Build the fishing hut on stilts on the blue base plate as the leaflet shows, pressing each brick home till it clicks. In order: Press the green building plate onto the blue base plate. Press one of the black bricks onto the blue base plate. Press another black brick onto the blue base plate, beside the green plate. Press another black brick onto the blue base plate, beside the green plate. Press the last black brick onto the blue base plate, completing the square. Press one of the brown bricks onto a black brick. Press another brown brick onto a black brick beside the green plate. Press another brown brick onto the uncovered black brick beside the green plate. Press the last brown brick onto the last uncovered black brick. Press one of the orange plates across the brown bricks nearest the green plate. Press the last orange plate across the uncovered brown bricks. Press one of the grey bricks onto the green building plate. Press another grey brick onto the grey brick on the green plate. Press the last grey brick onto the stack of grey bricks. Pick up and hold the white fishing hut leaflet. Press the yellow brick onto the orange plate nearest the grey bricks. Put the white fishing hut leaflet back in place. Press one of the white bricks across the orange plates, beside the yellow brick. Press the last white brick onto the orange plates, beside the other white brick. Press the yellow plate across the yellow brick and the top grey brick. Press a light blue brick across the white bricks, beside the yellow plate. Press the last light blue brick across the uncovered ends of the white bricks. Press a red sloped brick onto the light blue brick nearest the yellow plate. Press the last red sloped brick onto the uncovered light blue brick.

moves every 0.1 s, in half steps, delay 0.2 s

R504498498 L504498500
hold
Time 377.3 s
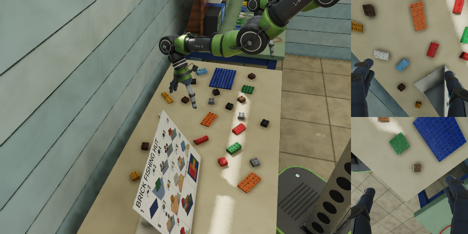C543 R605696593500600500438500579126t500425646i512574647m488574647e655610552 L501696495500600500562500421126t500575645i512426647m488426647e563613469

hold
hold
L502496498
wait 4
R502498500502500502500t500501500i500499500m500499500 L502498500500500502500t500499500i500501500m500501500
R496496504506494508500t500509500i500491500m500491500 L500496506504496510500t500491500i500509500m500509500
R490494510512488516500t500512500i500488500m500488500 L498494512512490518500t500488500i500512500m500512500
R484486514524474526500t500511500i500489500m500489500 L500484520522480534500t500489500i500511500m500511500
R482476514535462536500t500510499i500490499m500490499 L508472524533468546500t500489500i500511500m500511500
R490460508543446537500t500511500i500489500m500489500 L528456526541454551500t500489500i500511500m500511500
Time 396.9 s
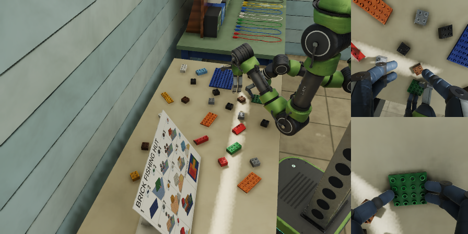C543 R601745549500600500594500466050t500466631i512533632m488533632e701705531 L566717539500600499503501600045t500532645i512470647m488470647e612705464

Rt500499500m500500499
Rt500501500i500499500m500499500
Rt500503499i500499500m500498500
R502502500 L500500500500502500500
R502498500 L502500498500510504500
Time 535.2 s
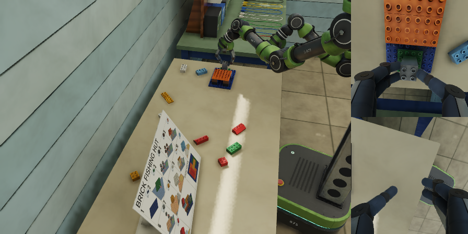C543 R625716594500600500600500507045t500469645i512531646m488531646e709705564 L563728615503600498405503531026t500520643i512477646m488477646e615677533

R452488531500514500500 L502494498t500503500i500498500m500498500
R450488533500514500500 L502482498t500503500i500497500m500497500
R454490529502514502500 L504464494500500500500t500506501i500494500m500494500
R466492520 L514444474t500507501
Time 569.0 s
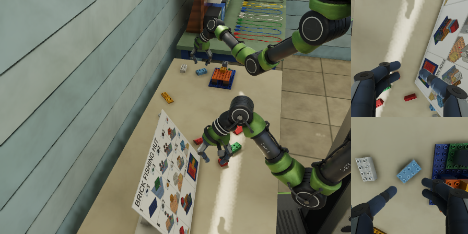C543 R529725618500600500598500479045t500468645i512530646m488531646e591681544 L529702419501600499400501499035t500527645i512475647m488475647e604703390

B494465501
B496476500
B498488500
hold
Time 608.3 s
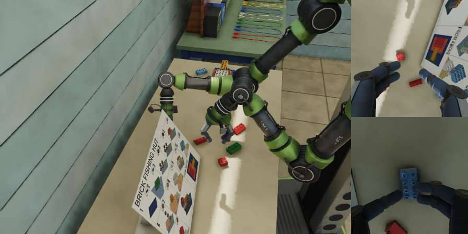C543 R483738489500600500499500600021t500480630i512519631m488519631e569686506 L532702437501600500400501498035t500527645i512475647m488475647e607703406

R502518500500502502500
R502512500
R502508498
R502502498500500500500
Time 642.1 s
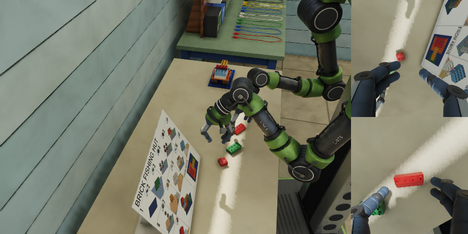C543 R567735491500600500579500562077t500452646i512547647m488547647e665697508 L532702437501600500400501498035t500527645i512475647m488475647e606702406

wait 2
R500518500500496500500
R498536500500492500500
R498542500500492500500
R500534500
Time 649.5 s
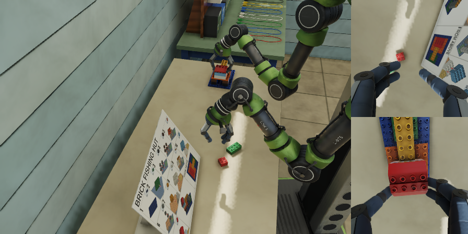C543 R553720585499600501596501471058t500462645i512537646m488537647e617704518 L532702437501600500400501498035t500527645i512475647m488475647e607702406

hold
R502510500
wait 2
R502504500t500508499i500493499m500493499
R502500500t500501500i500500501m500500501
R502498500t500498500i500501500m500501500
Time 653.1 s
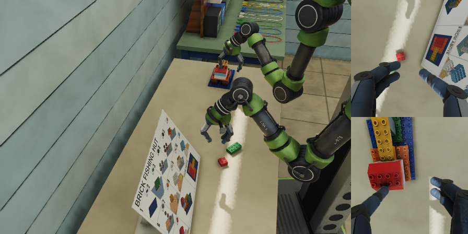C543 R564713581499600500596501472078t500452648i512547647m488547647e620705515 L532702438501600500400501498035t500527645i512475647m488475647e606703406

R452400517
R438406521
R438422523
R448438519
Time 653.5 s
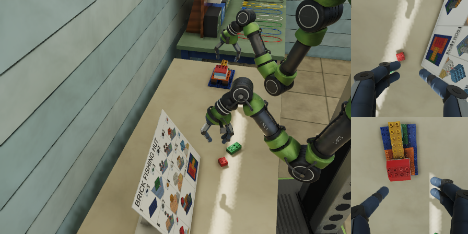C543 R557697584500600500596500472078t500452646i512547647m488547647e610701528 L533702437501600500400501498035t500527645i512475647m488475647e606703406

R464456513
R476470506
R488484502
hold
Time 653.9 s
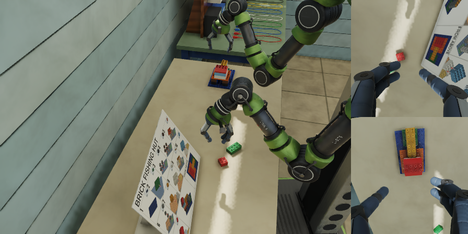C543 R549688587500600500596499472078t500452646i512547647m488547647e601696537 L532702437501600500400501498035t500527645i512475647m488475647e607703406

hold
hold
hold
hold
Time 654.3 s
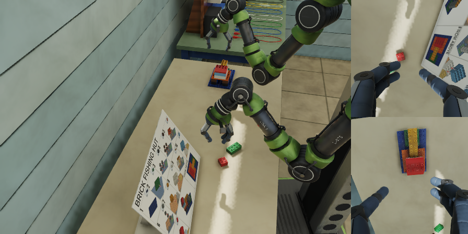C543 R548688587500600500596500472078t500452646i512547647m488547647e601696537 L532702437501600500400501498035t500527645i512475647m488475647e607703406

hold
hold
hold
hold
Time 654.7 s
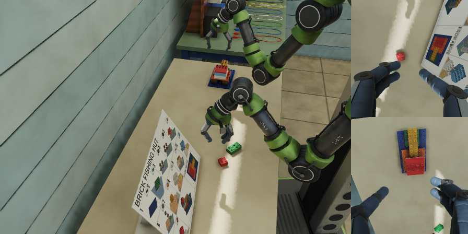C543 R548688587500600500596500472078t500452646i512547647m488547647e601696537 L532702437501600500400501498035t500527645i512475647m488475647e607703406

hold
hold
hold
hold
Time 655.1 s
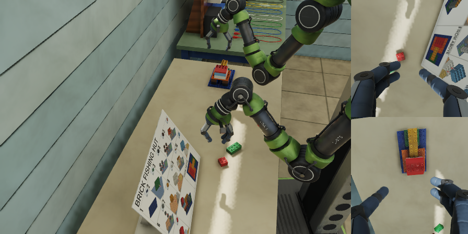C543 R548688587500600500596500472078t500452646i512547647m488547647e601696537 L532702437501600500400501498035t500527645i512475647m488475647e607703406

done
